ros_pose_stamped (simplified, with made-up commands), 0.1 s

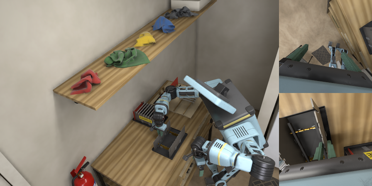R 527 -119 918, -1 0 -100, 76 -65 0, 14. L 365 318 1085, 0 0 -100, 0 -100 0, 110. Base. Camera 643 1025 2275, 0 -79 -62, -98 11 -14
right_pose: {position: {x: 0.5266, y: -0.1191, z: 0.9183}, orientation: {x: -0.909, y: -0.418, z: 0.004, w: 0.000}}
right_gripper: {position: 0.0138}
left_pose: {position: {x: 0.3647, y: 0.3178, z: 1.0847}, orientation: {x: -1.000, y: 0.000, z: 0.000, w: 0.000}}
left_gripper: {position: 0.1100}
base: {forward: 0.0000, left: 0.0000, turn_left: 0.000}

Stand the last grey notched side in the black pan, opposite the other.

right_pose: {position: {x: 0.5263, y: -0.1193, z: 0.9180}, orientation: {x: -0.908, y: -0.418, z: 0.005, w: 0.000}}
right_gripper: {position: 0.0166}
left_pose: {position: {x: 0.3649, y: 0.3176, z: 1.0845}, orientation: {x: -1.000, y: 0.000, z: 0.000, w: 0.000}}
base: {forward: 0.0000, left: 0.0000, turn_left: 0.001}
